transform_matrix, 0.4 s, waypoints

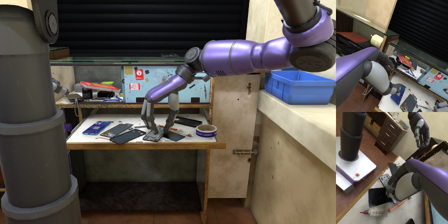R 556 -252 33, -1 4 -100, -18 98 4, 22, tips 26 58 218, 37 106 220, 7 106 219, -22 107 213, -48 111 191. L 538 168 221, 57 -64 -51, -77 -64 -5, 86, tips 26 -26 218, 37 -138 219, 7 -138 219, -22 -139 213, -48 -143 191. Camera -452 -272 434, 95 -1 -31, -1 -100 0
right matrix: -0.984 -0.180 -0.006 0.556 -0.180 0.983 0.043 -0.252 -0.002 0.044 -0.999 0.033; gripper: 0.022; thumb: 0.026 0.058 0.218; index: 0.037 0.106 0.220; middle: 0.007 0.106 0.219; ring: -0.022 0.107 0.213; little: -0.048 0.111 0.191
left matrix: 0.294 -0.768 0.570 0.538 -0.422 -0.639 -0.643 0.168 0.858 -0.051 -0.511 0.221; gripper: 0.086; thumb: 0.026 -0.026 0.218; index: 0.037 -0.138 0.219; middle: 0.007 -0.138 0.219; ring: -0.022 -0.139 0.213; little: -0.048 -0.143 0.191

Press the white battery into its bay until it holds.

right matrix: -0.984 -0.178 -0.010 0.556 -0.178 0.982 0.053 -0.252 0.001 0.054 -0.999 0.033; thumb: 0.027 0.059 0.218; index: 0.037 0.105 0.220; middle: 0.007 0.105 0.219
left matrix: 0.293 -0.768 0.570 0.538 -0.422 -0.639 -0.643 0.168 0.858 -0.052 -0.511 0.221; thumb: 0.027 -0.026 0.218; middle: 0.007 -0.139 0.219; ring: -0.022 -0.140 0.213; little: -0.048 -0.142 0.191
